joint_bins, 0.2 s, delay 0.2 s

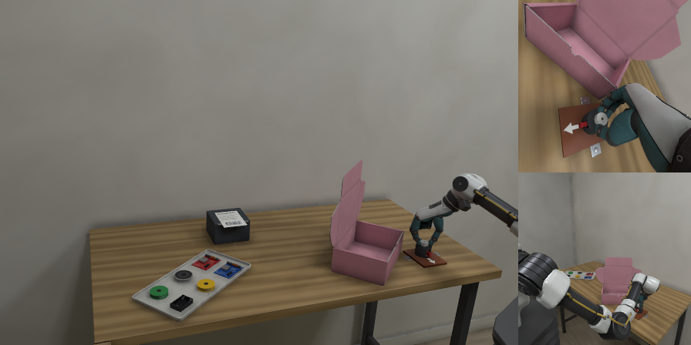R joints 27 36 82 53 -76 -31, 541 -423 854, 0 0 -100, 90 44 -1, 17, tips 14 30 124, 24 63 125, 6 62 125, -10 40 60, -21 40 55. Torso joints 342. Base. Camera -50 903 1510, 68 -66 -32, -69 -72 4

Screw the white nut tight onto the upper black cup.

129 104 129 57 117 202 6 128 126 129 128 128 128 128 129 128 128 128 128 128 128 128 128 128 128 128
